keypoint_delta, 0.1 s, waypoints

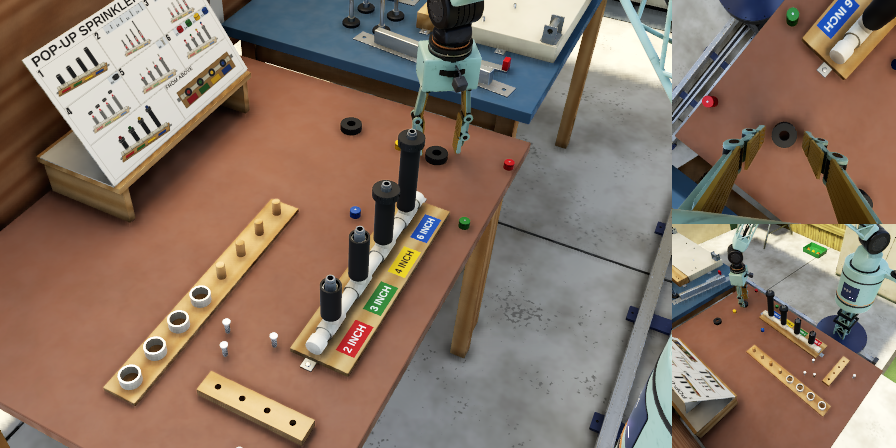R 235 1062 1377, 0 100 0, -100 0 -9, 74. Camera 1109, 0 69 72, 100 0 0

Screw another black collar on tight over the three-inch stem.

R498519499500501499500501500
